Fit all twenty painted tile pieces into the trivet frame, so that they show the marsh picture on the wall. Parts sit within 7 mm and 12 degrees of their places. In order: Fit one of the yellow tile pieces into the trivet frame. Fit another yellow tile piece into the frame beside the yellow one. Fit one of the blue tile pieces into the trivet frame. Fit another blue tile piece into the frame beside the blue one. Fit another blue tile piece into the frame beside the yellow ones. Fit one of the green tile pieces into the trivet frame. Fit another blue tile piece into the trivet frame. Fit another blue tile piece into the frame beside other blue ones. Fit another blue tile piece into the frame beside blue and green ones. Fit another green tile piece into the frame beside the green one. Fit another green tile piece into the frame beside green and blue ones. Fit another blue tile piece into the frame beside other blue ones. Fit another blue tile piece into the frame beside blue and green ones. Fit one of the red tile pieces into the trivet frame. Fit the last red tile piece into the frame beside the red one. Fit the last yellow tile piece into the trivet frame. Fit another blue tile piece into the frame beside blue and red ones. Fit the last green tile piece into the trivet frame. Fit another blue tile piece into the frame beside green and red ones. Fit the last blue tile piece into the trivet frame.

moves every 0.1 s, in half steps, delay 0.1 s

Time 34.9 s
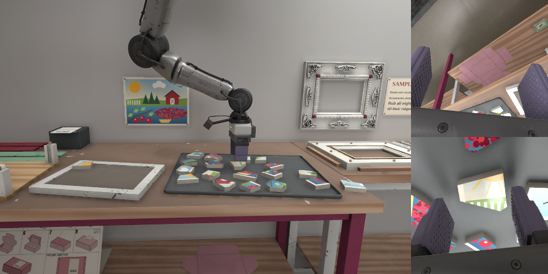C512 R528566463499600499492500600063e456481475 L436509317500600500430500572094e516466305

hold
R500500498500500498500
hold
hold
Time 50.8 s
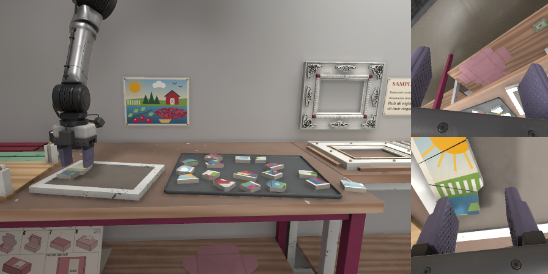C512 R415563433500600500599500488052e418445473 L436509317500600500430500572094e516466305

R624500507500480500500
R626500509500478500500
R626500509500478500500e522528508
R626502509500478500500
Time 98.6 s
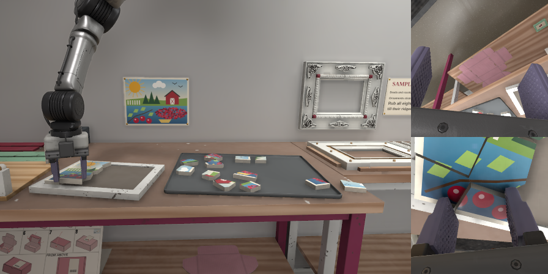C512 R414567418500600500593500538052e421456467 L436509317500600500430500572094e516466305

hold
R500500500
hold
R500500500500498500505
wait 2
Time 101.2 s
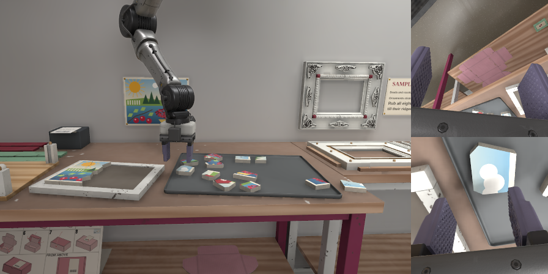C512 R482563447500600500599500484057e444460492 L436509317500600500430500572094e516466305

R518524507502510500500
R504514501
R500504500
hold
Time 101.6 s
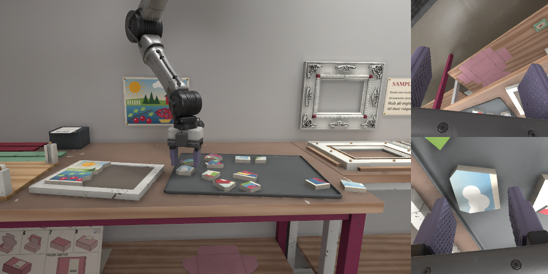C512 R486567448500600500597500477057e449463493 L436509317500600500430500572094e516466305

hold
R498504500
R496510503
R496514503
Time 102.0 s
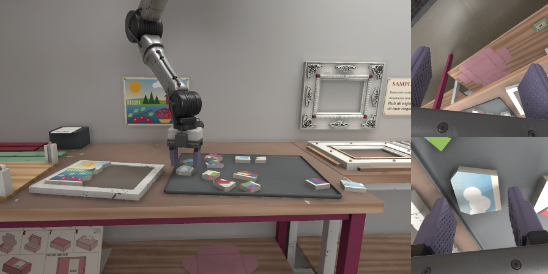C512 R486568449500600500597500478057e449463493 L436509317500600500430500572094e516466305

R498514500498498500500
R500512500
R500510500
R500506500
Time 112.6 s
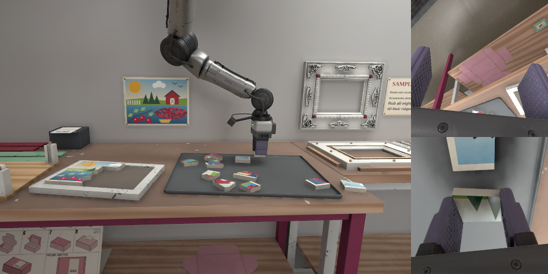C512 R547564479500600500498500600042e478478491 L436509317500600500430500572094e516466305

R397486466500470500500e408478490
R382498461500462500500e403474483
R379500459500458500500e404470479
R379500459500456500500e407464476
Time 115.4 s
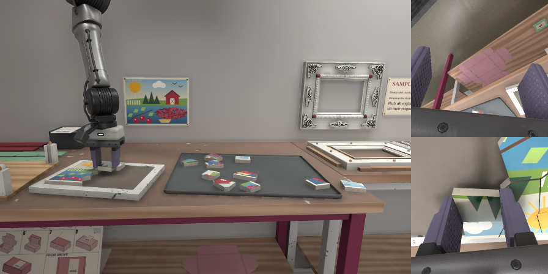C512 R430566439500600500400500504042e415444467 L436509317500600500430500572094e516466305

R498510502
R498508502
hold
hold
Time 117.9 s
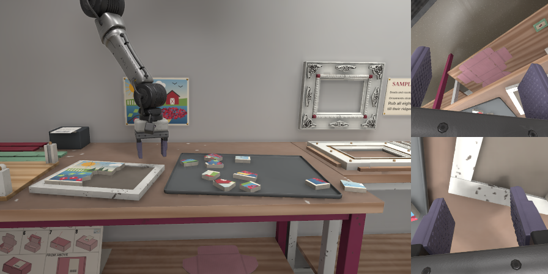C512 R463562456500600500407500463061e422448477 L436509317500600500430500572094e516466305

R593502546502456500500
R577508537502460500500
R559514529500466500500
R534520518500476500500
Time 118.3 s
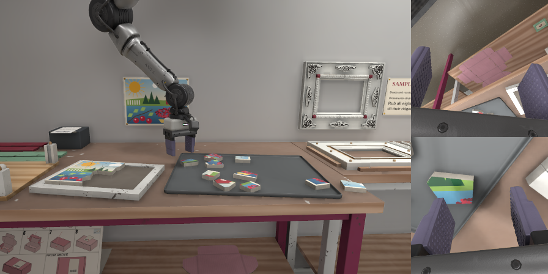C512 R483563466500600500424500435061e428457477 L436509317500600500430500572094e516466305

R516522509500484498500
R504516501
hold
hold
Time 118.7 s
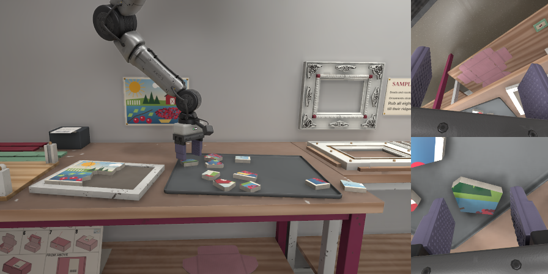C512 R488567469500600500433500425061e431462475 L436509317500600500430500572094e516466305

hold
R498504502
R496510503
R498514502
R498514500500502502500
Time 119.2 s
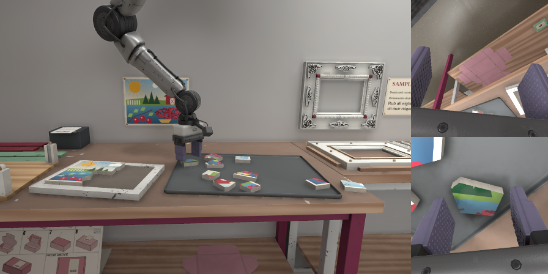C512 R487568469500600500433500426061e432463475 L436509317500600500430500572094e516466305

R498514502
R498512500
R500506500
hold
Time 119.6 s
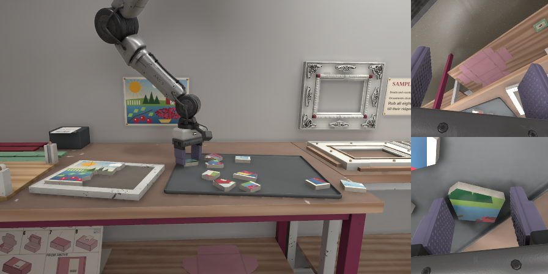C512 R487571469499600500433500426061e433464474 L436509317500600500430500572094e516466305

hold
R500500500500500498488
hold
R500500500500500500500
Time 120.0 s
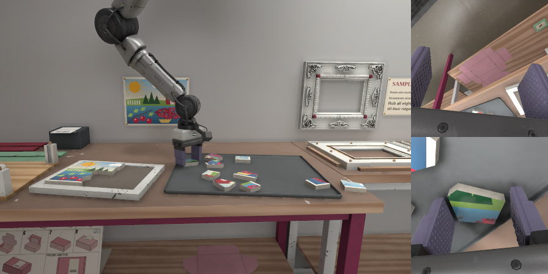C512 R487572469500600500432500426061e433464474 L436509317500600500430500572094e516466305

hold
hold
hold
hold
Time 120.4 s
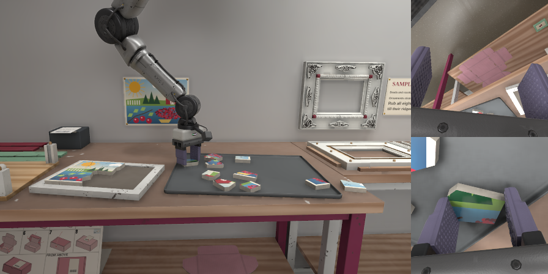C512 R487571469500600500432500426051e433464474 L436509317500600500430500572094e516466305

hold
R500496500
R500492500
R498488500500506500500
R498486500500516500500
R498482500500528500500
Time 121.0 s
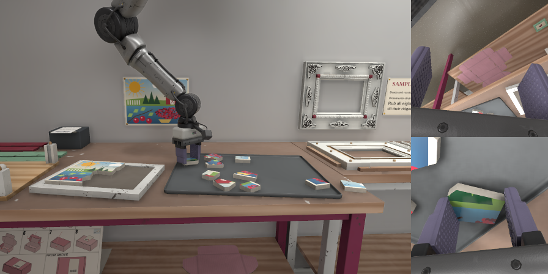C512 R487570469500600500431500427051e432463475 L436509317500600500430500572094e516466305

R498478498500542500500
R491474494500552500500
R484476491500558500500
R479480486500562500500
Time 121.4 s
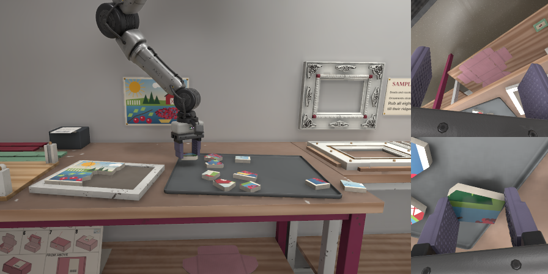C512 R486565468500600500413500451051e432459480 L436509317500600500430500572094e516466305

R474482481500562500500
R467488476500562500500
R462494475500562500500
R460498473500560500500
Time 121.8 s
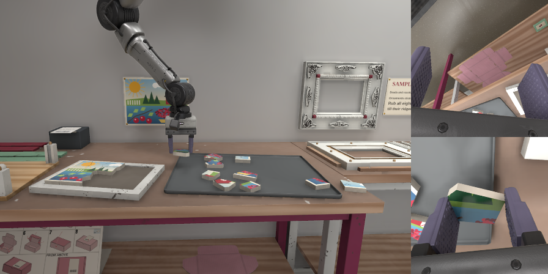C512 R480562465500600500400500496051e431453484 L436509317500600500430500572094e516466305

R456500472500560500500
R455500470500562500500
R455500470500562500500
R455500470500560502500
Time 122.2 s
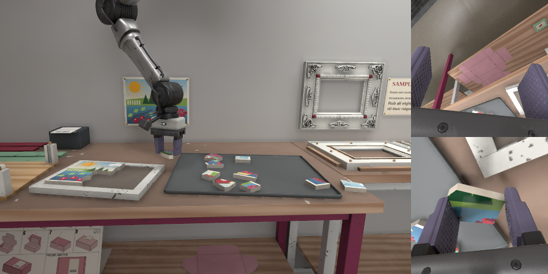C512 R471561458500600500409500542051e430450486 L436509317500600500430500572094e516466305

R455500470500560502500
R457500470500562500500
R457500470500562500500
R455500470500560500500
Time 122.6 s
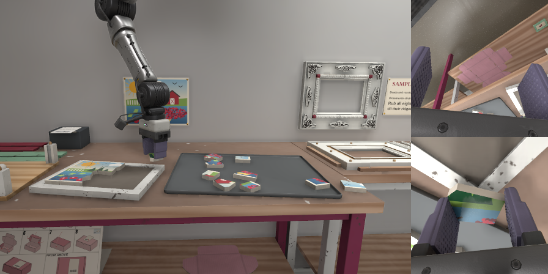C512 R461561452500600500438500579051e429449486 L436509317500600500430500572094e516466305

R456500472498560500500
R456498472500562500500
R458498472500562500500
R455500468500560500500
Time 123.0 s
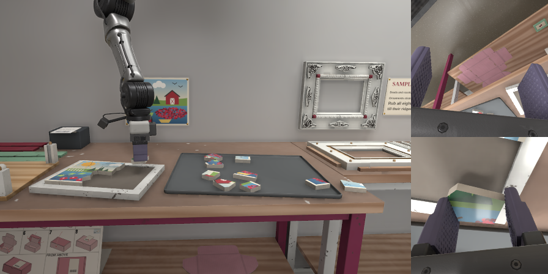C512 R452561445500600500481500598051e428448485 L436509317500600500430500572094e516466305

R457500470500560500500
R458500472500562502500
R462500473500562500500
R465500477500562500500e496504489
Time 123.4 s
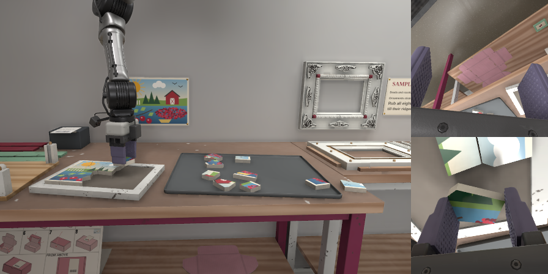C512 R442561439500600500527500596051e427449484 L436509317500600500430500572094e516466305

R465500479500560500500
R469502480500560500500
R474504483500562500500
R478504484500562500500
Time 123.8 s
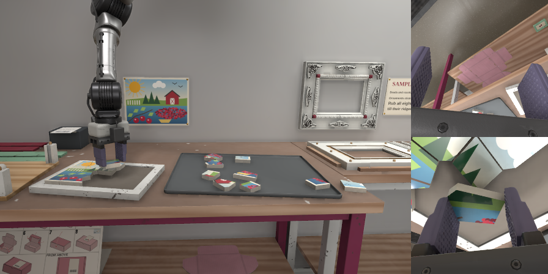C512 R435562434500600500568500573051e427450482 L436509317500600500430500572094e516465305

R481506488500560500500
R486508491500554500500
R489510494500546502500
R495508497500534502500
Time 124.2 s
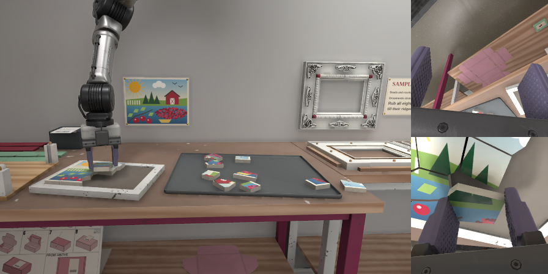C512 R431563431501600500593500536051e428453482 L436509317500600500430500572094e516465305

R500508498500520500500
R500504500500508500500
hold
R498500500500500500500
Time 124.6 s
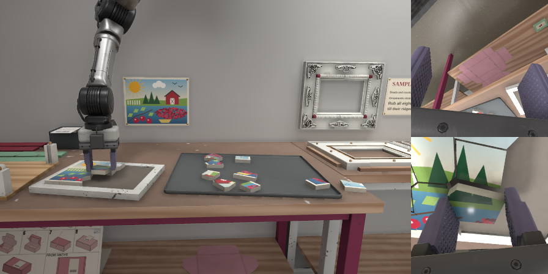C512 R430565430500600500598500519051e430455481 L436509317500600500430500572094e516465305

R500500500
hold
R500504500
R498508500
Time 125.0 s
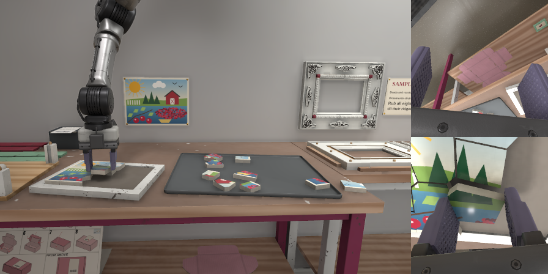C512 R430565430500600500598500519051e430455481 L436509317500600500430500572094e516465305

R500510500
R498510500
R498510502
R498508502
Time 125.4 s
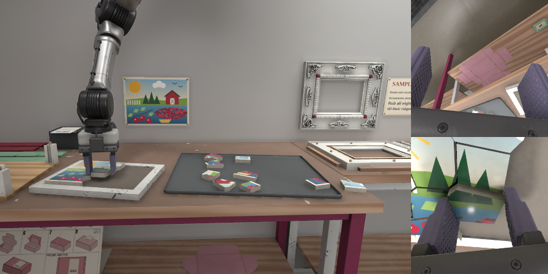C512 R430567431500600500598500519051e430456481 L436509317500600500430500572094e516465305

R498504502
hold
hold
R500500500500500500505
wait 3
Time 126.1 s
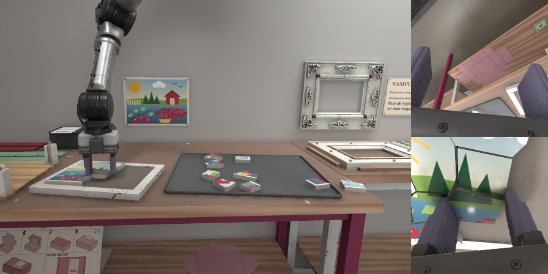C512 R429568431500600500598500519051e430457480 L436509317500600500430500572094e516465305

hold
hold
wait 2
R504486501
R513474505500500500506
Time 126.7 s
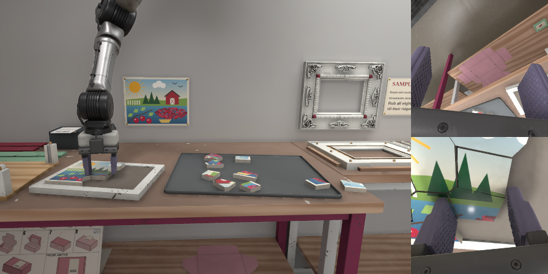C512 R430568431500600500598500519056e430457480 L436509317500600500430500572094e516465305

R536474517
R563482528500498500500
R587492537500496500500
R603498544500496500500
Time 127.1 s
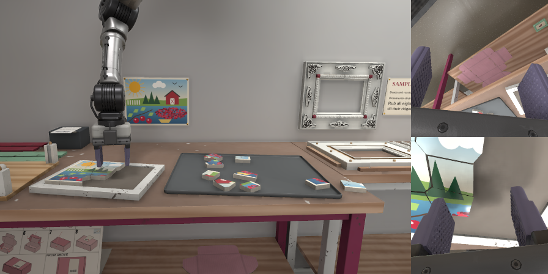C512 R440563435500600500598500520062e431453485 L436509317500600500430500572094e516465305

R612500549500494500500
R614500548500492500500
R614500548500492498500
R614500548500492498500e537512523
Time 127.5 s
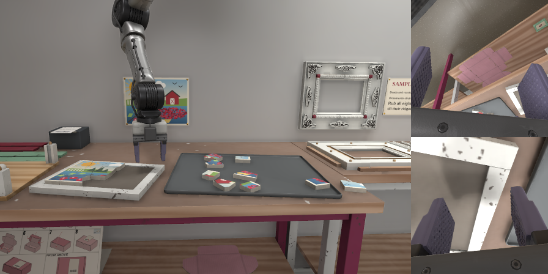C512 R464562446500600500597500525062e439454492 L436509317500600500430500572094e516465305

R614500550500492500500
R612500549500490500500
R610500549500490500500
R605502546500492500500
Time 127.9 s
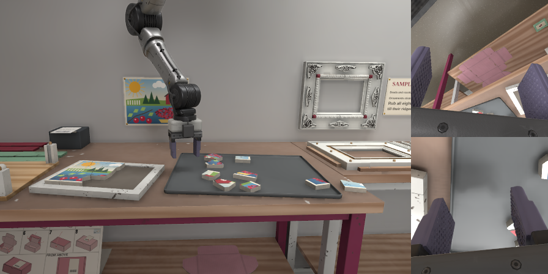C512 R488562457500600500595500531062e448456498 L436509317500600500430500572094e516466305

R592506538500494500500
R571512528500494500500
R542520518
R518524509502498500500
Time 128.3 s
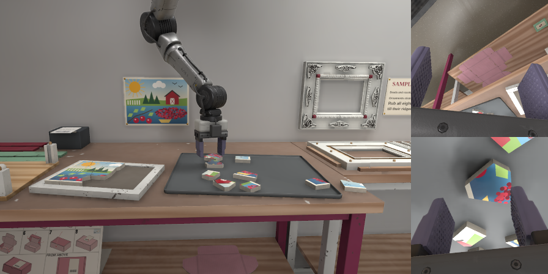C512 R507564465500600500593500536062e460460501 L436509317500600500430500572094e516466305

R505516503
hold
hold
hold
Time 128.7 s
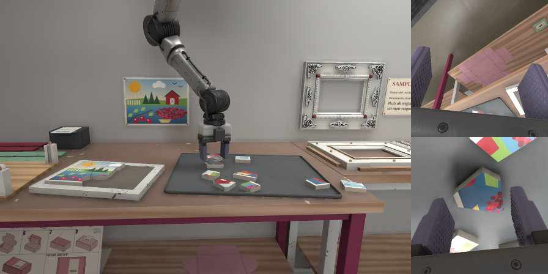C512 R508567465500600500593500536062e463463501 L436509317500600500430500572094e516466305

R498506500
R498512500
R498514500
R498514500498498500500
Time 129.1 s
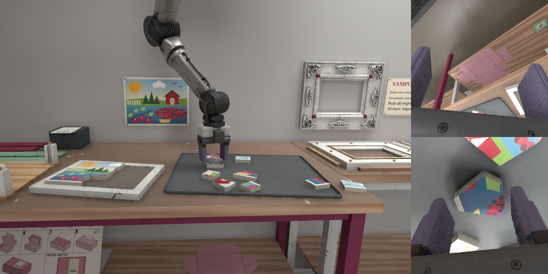C512 R508569466500600500593500536062e463463500 L436509317500600500430500572094e516466305

R500514500
R500512500500500500500
R500506500
hold
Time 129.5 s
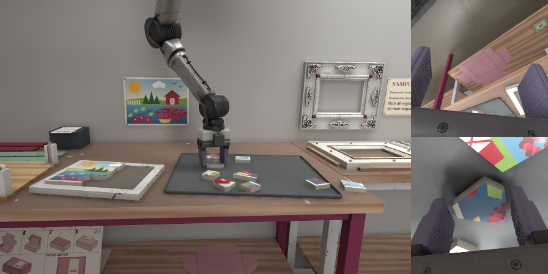C512 R508571466500600500593500537062e464465499 L436509317500600500430500572094e516466305

hold
R500500500500500500487
hold
hold
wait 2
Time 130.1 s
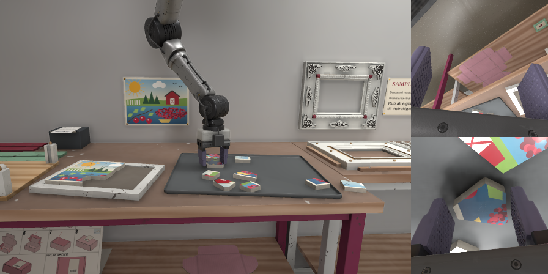C512 R507572466500600500593500537058e464465499 L436509317500600500430500572094e516466305

hold
hold
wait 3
R500488500e488494500
R498472498
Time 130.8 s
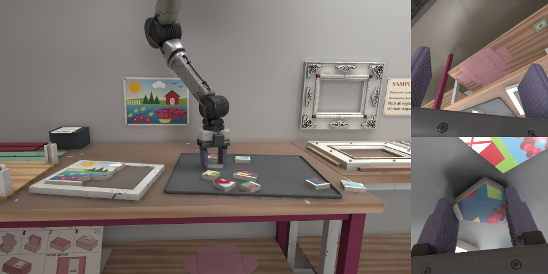C512 R508571466500600500593500537051e464465499 L436509317500600500430500572094e516466305

R482460491500496500500
R465454481500490500500
R437466464500482500500
R414484450500472500500
